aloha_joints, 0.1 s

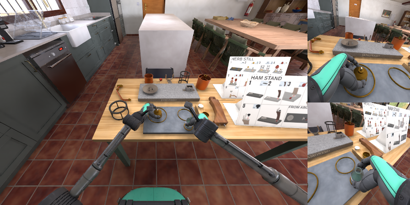R joints 15 46 -37 128 -2 -87 114, 462 -204 813, 38 26 -89, 56 -83 0, 34, tips 15 20 124, 23 69 126, 6 70 126, -10 43 56, -22 42 51. L joints 17 12 -31 98 8 -39 64, 550 -21 791, 24 -69 -68, -97 -24 -10, 30, tips 14 -15 124, 14 -76 125, 6 -45 63, -10 -43 56, -22 -42 51. Torso joints 239. Base. Head 0 38. Camera 143 0 1292, 70 0 -71, 0 -100 0
[0.295, 0.214, -0.546, 1.714, 0.144, -0.680, 1.112, 0.31, 0.014, -0.015, 0.124, 0.014, -0.076, 0.125, 0.006, -0.045, 0.063, -0.010, -0.043, 0.056, -0.022, -0.042, 0.051, 0.260, 0.802, -0.642, 2.234, -0.037, -1.522, 1.985, 0.36, 0.015, 0.020, 0.124, 0.023, 0.069, 0.126, 0.006, 0.070, 0.126, -0.010, 0.043, 0.056, -0.022, 0.042, 0.051, 0.239, 0.000, 0.000, 0.000, -0.001, 0.663]

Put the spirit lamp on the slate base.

[0.290, 0.213, -0.546, 1.707, 0.141, -0.670, 1.111, 0.15, 0.017, -0.036, 0.120, 0.017, -0.055, 0.120, 0.006, -0.044, 0.063, -0.011, -0.043, 0.055, -0.022, -0.042, 0.051, 0.260, 0.803, -0.641, 2.235, -0.037, -1.522, 1.985, 0.20, 0.016, 0.039, 0.121, 0.023, 0.060, 0.123, 0.006, 0.062, 0.123, -0.011, 0.044, 0.055, -0.021, 0.041, 0.051, 0.239, 0.000, 0.000, 0.000, -0.002, 0.663]
